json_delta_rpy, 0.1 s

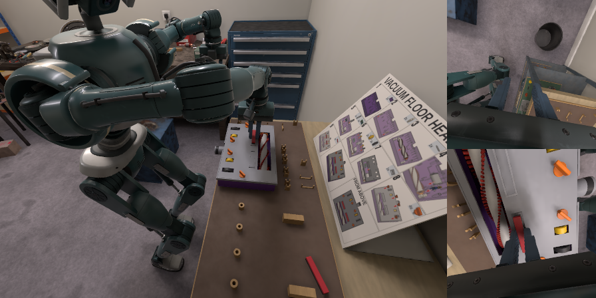R 444 41 72, 0 0 -100, -100 1 0, 11. L 260 346 165, 0 1 -100, 100 0 0, 40. Base. Camera 430 -528 507, -13 74 -66, 99 14 -4

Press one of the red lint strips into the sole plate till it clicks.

{"right": {"rotation": {"roll": -0.1, "pitch": 0.2, "yaw": 0.0}, "grip": 0.00}}
